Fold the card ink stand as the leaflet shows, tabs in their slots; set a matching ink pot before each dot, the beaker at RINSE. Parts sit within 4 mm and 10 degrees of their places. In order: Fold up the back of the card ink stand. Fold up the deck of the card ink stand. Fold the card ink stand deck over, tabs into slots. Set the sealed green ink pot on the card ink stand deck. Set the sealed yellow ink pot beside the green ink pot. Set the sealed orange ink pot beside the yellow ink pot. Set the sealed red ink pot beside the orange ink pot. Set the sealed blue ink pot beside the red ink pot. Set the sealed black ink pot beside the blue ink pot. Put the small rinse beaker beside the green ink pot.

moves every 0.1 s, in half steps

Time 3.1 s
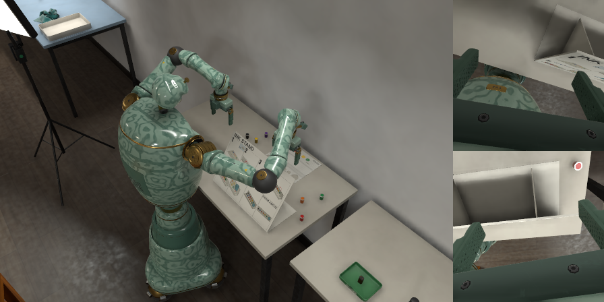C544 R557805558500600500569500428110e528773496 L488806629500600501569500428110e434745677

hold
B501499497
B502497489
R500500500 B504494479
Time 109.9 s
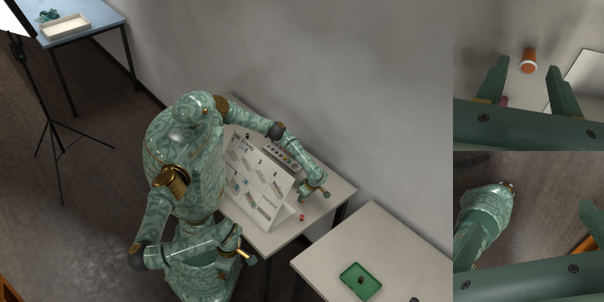C544 R493793416500600500465500406110e426766415 L583877557484597521420500440044e552807604

L499508502
hold
hold
L500500500498500499475
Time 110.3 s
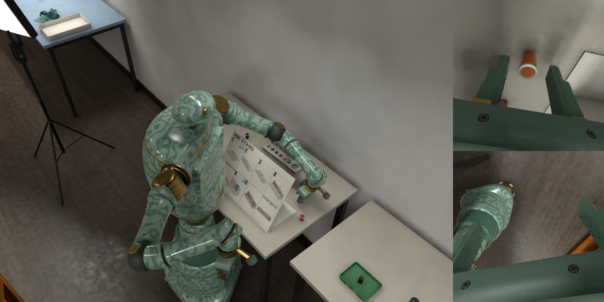C544 R493793416500600500465500406110e426766415 L583878557485597521420500440044e551808604

hold
hold
hold
L499494502
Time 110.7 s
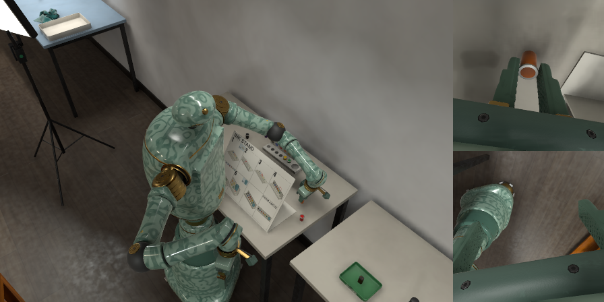C544 R493793416500600500465500406110e426766415 L583878557485597520420500440022e551808604

L499472502500500500495
L498450506
L492442530503500499500
L483448561504500498500
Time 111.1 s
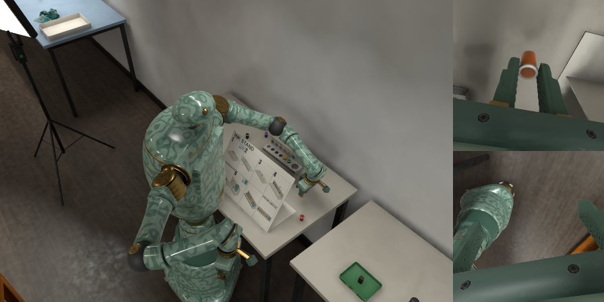C544 R494793416500600500465500406110e426766415 L582869561486597521420502440022e553804609

L478464584504500498500
L473482598504500498500
L473494602504498498500
L473498605504498498500
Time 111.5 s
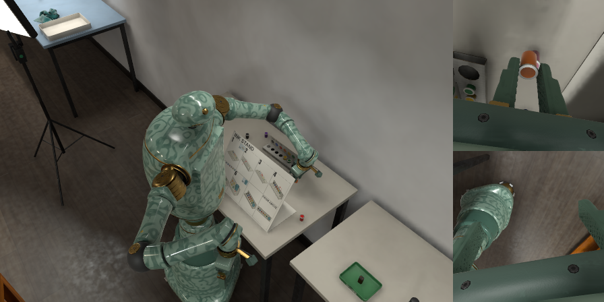C544 R493793416500600500465500406110e426766415 L577865581489597523421505439022e551800630

L474498603504500498500
L473500602505500496500
L473502602505500496500
L473502602504500498500
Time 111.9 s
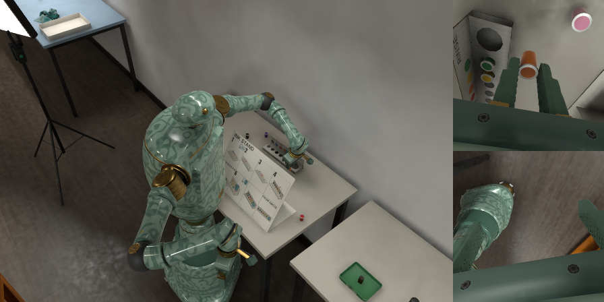C544 R493793416500600500465500406110e426766415 L571865603492596526421509440022e542796648

L475502601502500497500
L476502600503500495500
L475504594503500495500
L478504586504500498500
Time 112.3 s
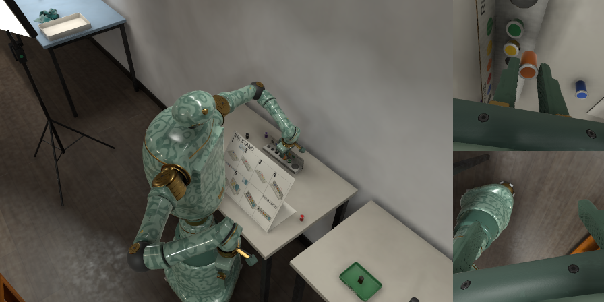C544 R493793416500600500465500406110e426766415 L566866623495596527421513440022e531790663

L482504570504500498500
L487504549
L493504524
L497502508
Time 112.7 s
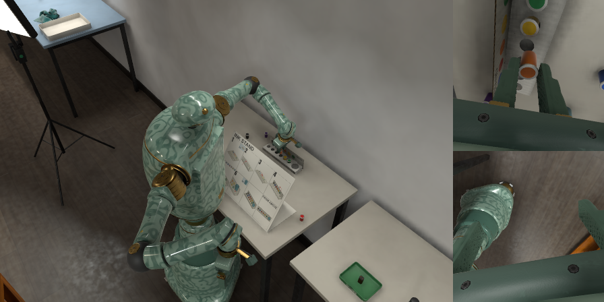C544 R493793416500600500465500406110e426766415 L563866632495596529421514440022e525786669

hold
hold
L500512507500498500500
L500524514
L501528513
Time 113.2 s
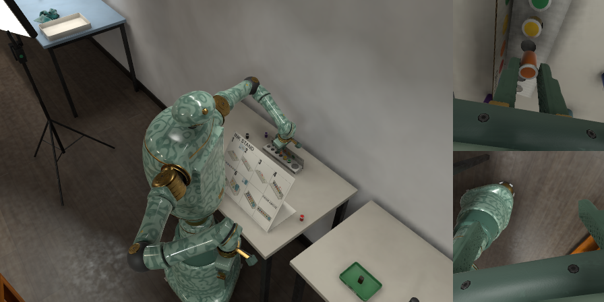C544 R493793416500600500465500406110e426766415 L563869634495596529422514440022e525786669

L501526506
L503520502
L503516499
L503518499
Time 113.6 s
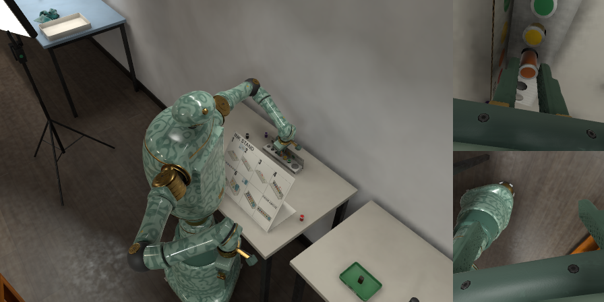C544 R493793416500600500465500406110e426766415 L564874634495596529422514440022e525788668

L502520501
L501516503
L502510501500500500510
L500504500500500500507
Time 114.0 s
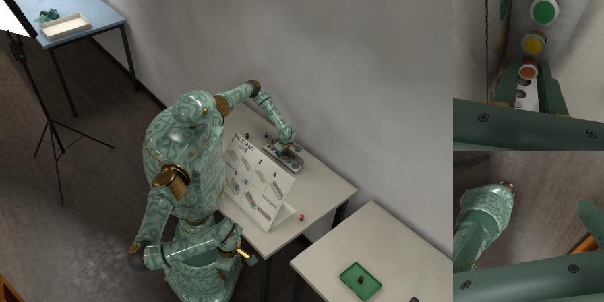C544 R493793416500600500465500406110e426766415 L564877635495596529421514440031e526790667

hold
hold
L498496499
L494474491
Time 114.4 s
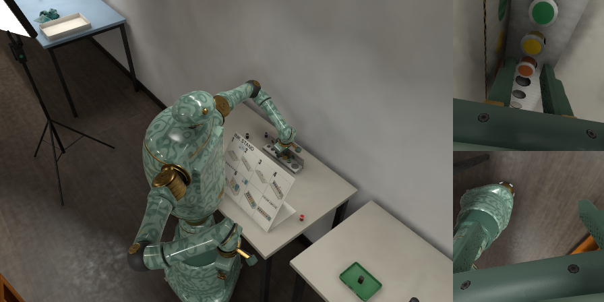C544 R493793416500600500465500406110e426766415 L564877635495596529421514440029e526790667

L488452478497502501500
L500448454493510503500
L514460432488520507500
L529476414484528509500
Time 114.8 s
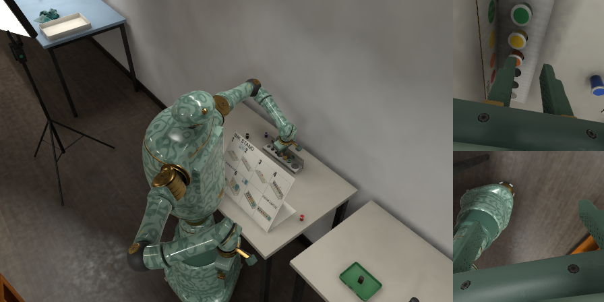C544 R493793416500600500465500406110e426766415 L564868626495597525417510445029e527789666

L534488402484532509500
L536496399483532508500
L536496396481532507500
L536498396481532504500
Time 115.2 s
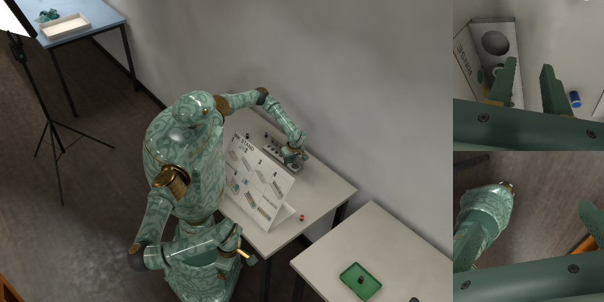C544 R493793416500600500465500406110e426766415 L572866604493599514406498465029e537795655

L536498396481532504515
L534498395482532502500
L532498394480532501500
L530500395480532501500
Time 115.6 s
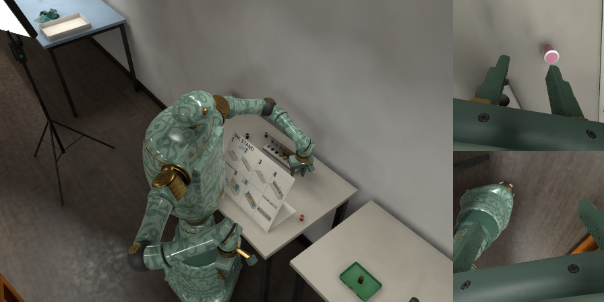C544 R494793416500600500465500406110e426766415 L580866582492600502401492489044e545801641

L528498394481532499500
L522498392479530498500
L514500389479530498500
L503500389479530496500
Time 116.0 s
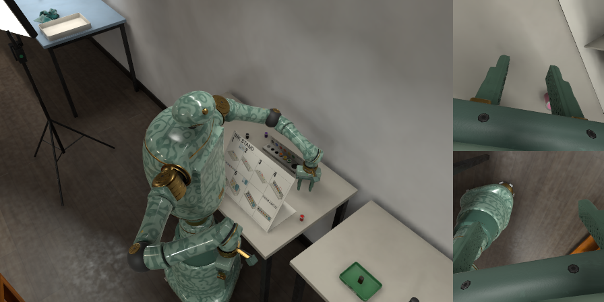C544 R494793416500600500465500406110e426766415 L584866559490599490401492513044e550806624

L490502390480530494500
L481512398480528494500
L480520407482526495500
L485526430488516497500
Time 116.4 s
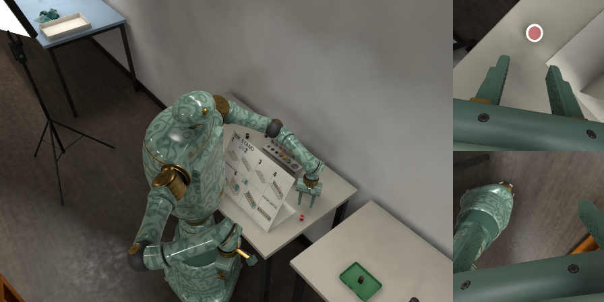C544 R493793416500600500465500406110e426766415 L581868537490597478406498535044e550810611

L489524452492508497500
L494516477
hold
hold
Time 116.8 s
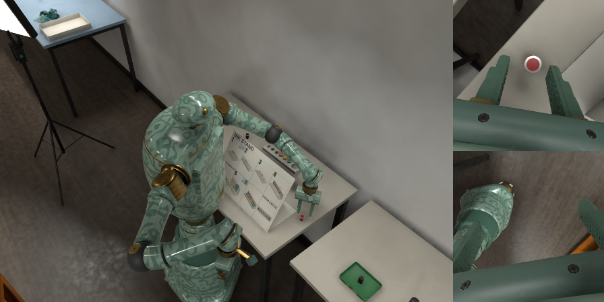C544 R493793416500600500465500406110e426766415 L580872530490596476408500538044e549813605

hold
L493506503501500498500
L488514504
L489522505
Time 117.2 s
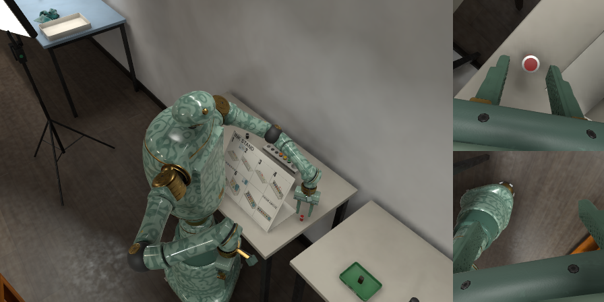C544 R493793416500600500465500406110e426766415 L579873531491597476408501538044e548814606

L496528502
L500524500
L500514500
L499506502
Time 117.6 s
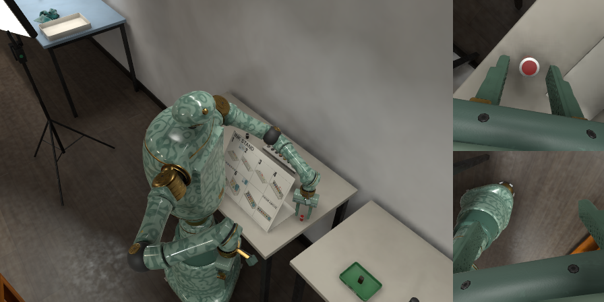C544 R494793416500600500465500406110e426766415 L578878531490597476408500538044e547816606

hold
hold
L500498500500500500475
hold
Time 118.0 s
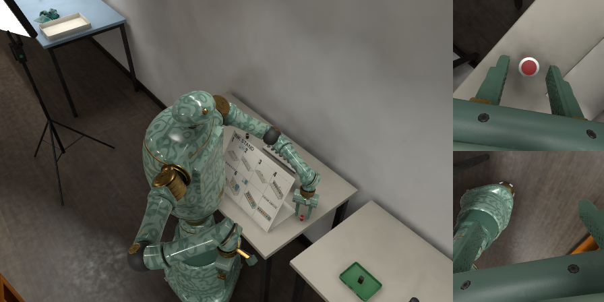C544 R493793416500600500465500406110e426766415 L578879531491597476408500538035e547816606

hold
hold
L500494500
L500470500500500500495
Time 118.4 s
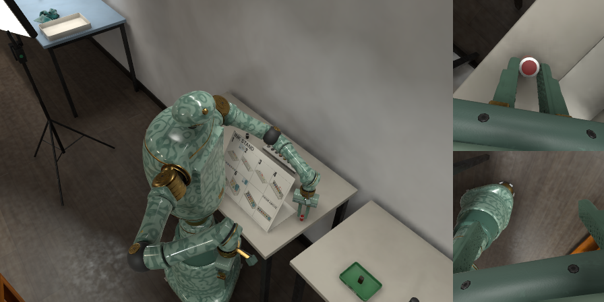C544 R494793416500600500465500406110e426766415 L578877531490597476408500538022e547815606

L501444506502498501500
L515436532503490499500
L533446563504482498500
L546466586504476498500
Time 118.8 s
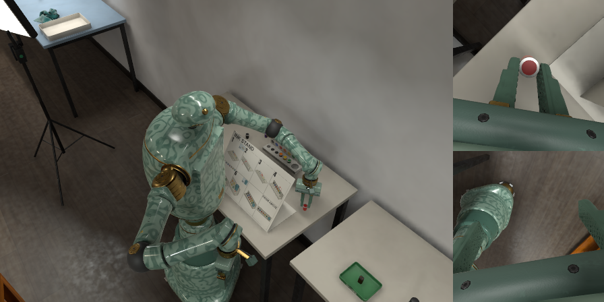C544 R493793416500600500465500406110e426766415 L583866540494597477404501530022e550810613

L554484596504472498500
L547496602504470498500
L536500604505472496500
L521498608503472495500
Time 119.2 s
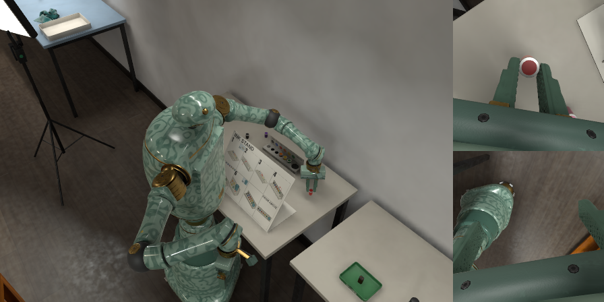C544 R494793416500600500465500406110e426766415 L592865561501598480400503509022e548807628

L503498610503470495500
L486500611502470497500
L473502609502472497500
L461500604502472497500
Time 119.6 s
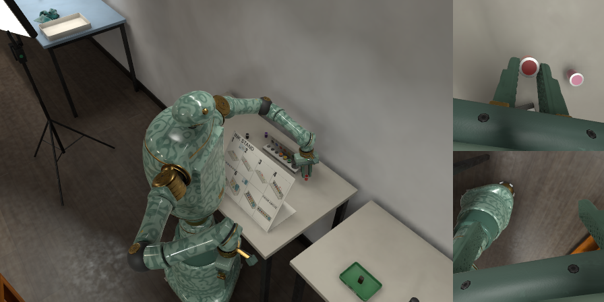C544 R494793416500600500465500406110e426766415 L589865585509598482401507487022e540803648

L455500600501472496500
L449500598501472496500
L445500596499472497500
L444502595498472496500
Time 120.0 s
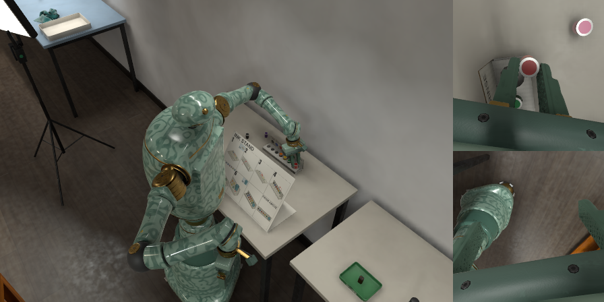C544 R493793416500600500465500406110e426766415 L578864605516597484406510467022e527793666

L445502596499472494500
L445502596499472494500
L444502595498472496500
L448504592496474495500
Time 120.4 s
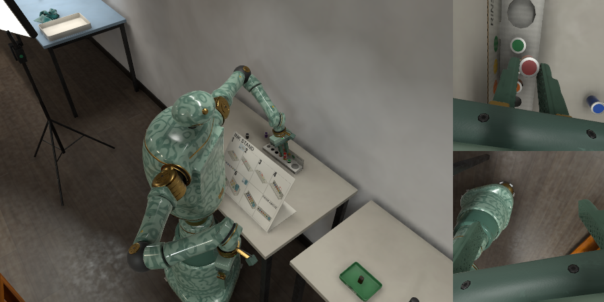C544 R493793416500600500465500406110e426766415 L566865626523596487416513448022e514774676

L452504586496476495500
L462504568498484496500
L470504548498492499500
L483504525
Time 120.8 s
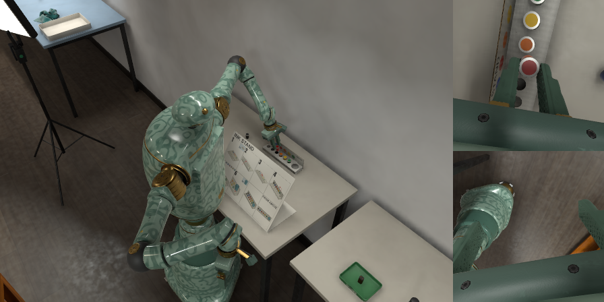C544 R493793416500600500465500406110e426766415 L558866638527596488421514440022e507761678

hold
L501500503
hold
hold
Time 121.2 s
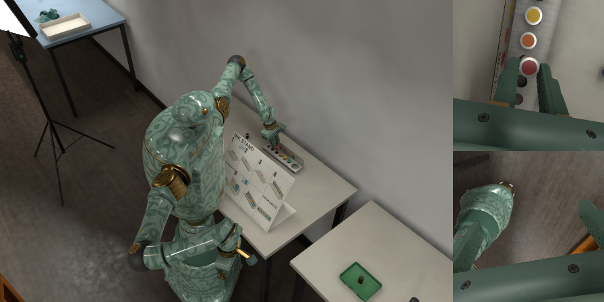C544 R493793416500600500465500406110e426766415 L558866639527596488421514440022e507760678

L497514508
L494528516
L494530516
L499526509
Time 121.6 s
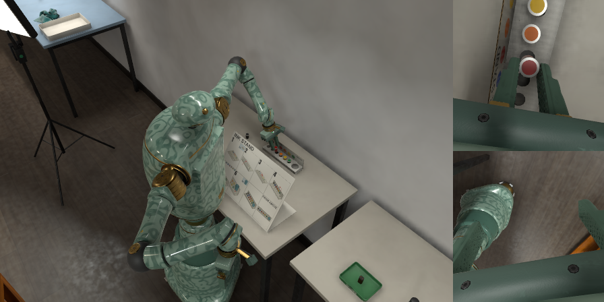C544 R493793416500600500465500406110e426766415 L557871642526596487421514440022e508762678

L504520501
L507518497
L504518498
L501518503
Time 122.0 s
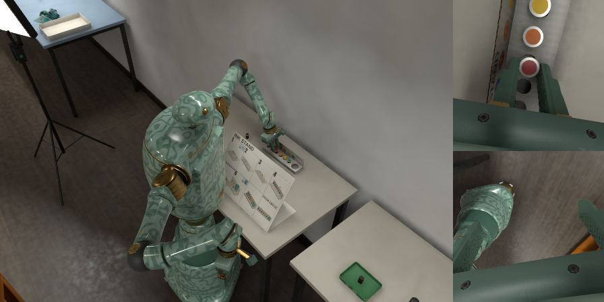C544 R493793416500600500465500406110e426766415 L558875641526596488421514440022e509766678

L501514503
L501510503500500500510
L499506502500500500507
hold
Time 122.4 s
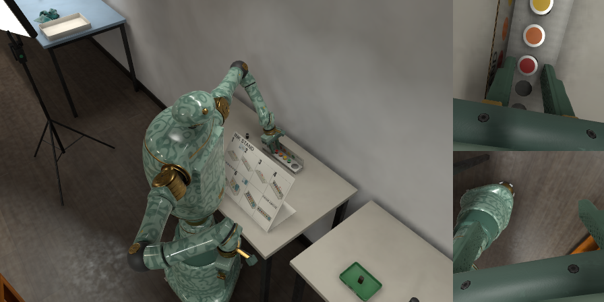C544 R493793416500600500465500406110e426766415 L558877642526596488421514440029e510768678

L500500500
L498496499
L491478496500502500500
L479458488501506503500
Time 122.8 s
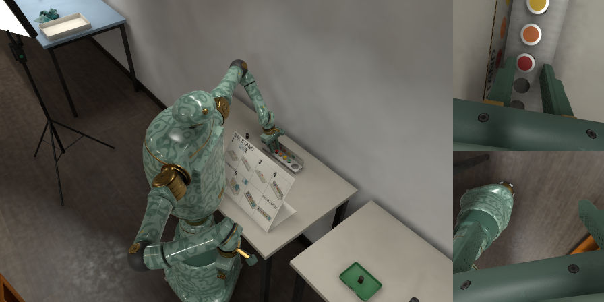C544 R494793416500600500465500406110e426766415 L557874641526596487421514441029e509766678

L467448473498512506500
L455452456496518509515
L445472439495520511500
L440496428495520511500
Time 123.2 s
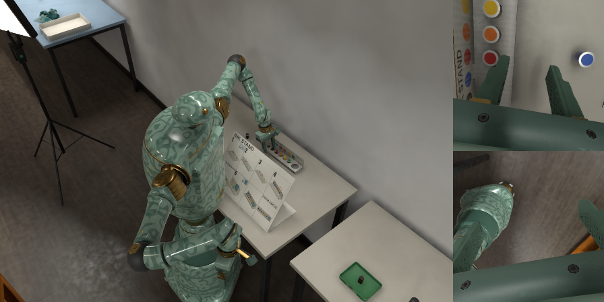C544 R493793416500600500465500406110e426766415 L547867631518597482413507451044e507759678

L441514429493520510500
L446522437493518507500
L457524452494514506500
L473522468498508503500
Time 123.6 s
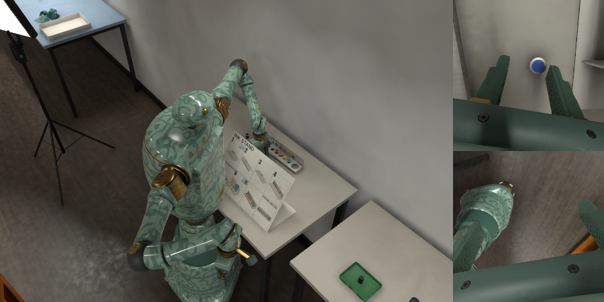C544 R493793416500600500465500406110e426766415 L537871619511597477408501461044e510766678

L487512484
hold
L498500499
hold
hold
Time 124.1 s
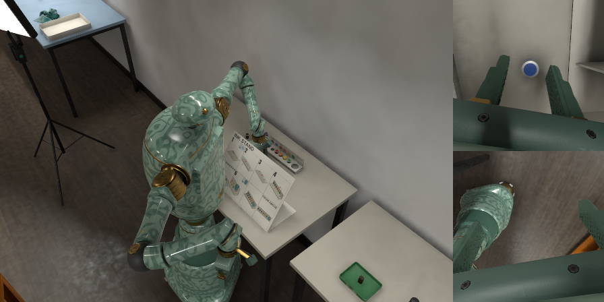C544 R493793416500600500465500406110e426766415 L536872617510597477408501462044e510768678

L494504501499500502500
L489512502
L490522501499502502500
L497528501
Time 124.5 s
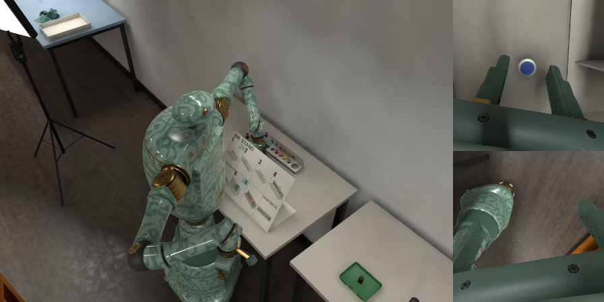C544 R493793416500600500465500406110e426766415 L535875617509597476407499462044e511770678

L500524500
L500516500
hold
hold
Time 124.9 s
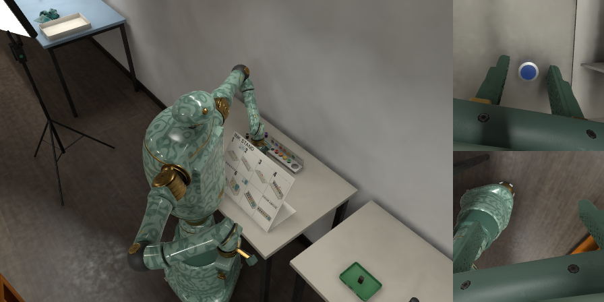C544 R493793416500600500465500406110e426766415 L535879618509597476407499462044e512773677

hold
L500500500500500500475
hold
hold
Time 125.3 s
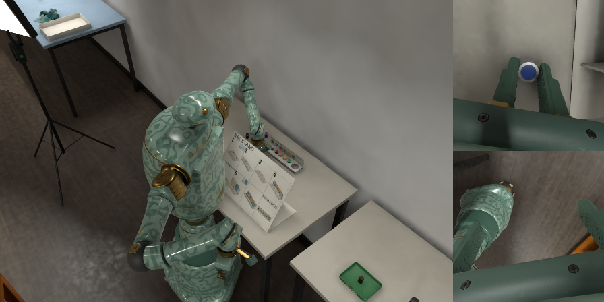C544 R493793416500600500465500406110e426766415 L535879618509597476407499462022e512773677

hold
L500484500501498498500
L499460502501496498495
L507442514502492497500
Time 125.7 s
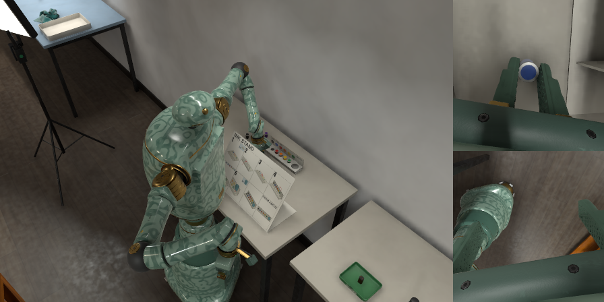C544 R494793416500600500465500406110e426766415 L535873618510597477408500460022e511770678

L521436533504486493500e473434504
L539450557506480492500e469438503
L553476576504478491500
L558496582504480491500
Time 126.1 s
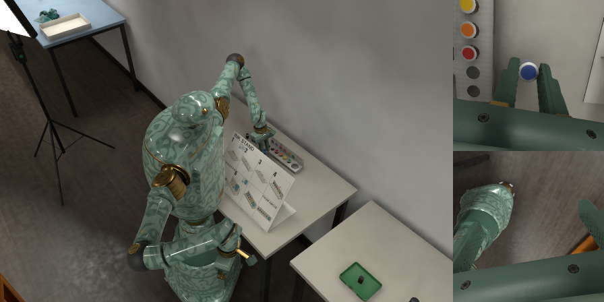C544 R493793416500600500465500406110e426766415 L544865631519596482415507448022e505757678

L556504581507482490500
L548504568506484492500
L535504552502488494500
L522504532501494496500
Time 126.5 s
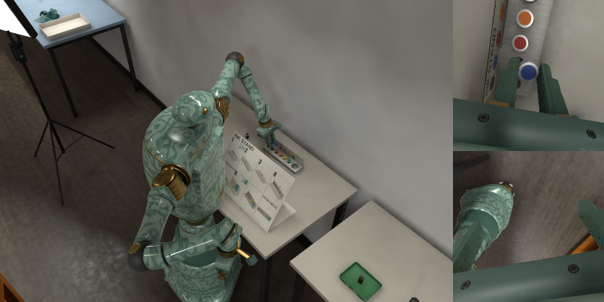C544 R493793416500600500465500406110e426766415 L553866644526596486421513440022e505755678

hold
L501500503
hold
hold
L500500500
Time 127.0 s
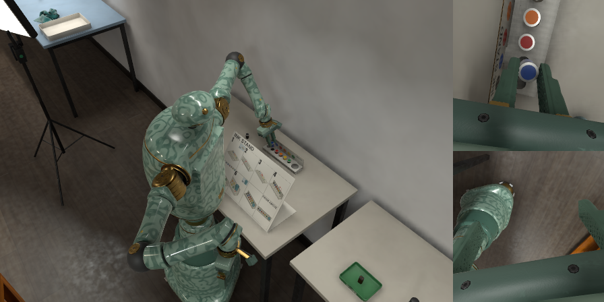C544 R493793416500600500465500406110e426766415 L553866645526596487421513440022e505755678

L500502500
L500516507
L497530515503500499500
L498532513
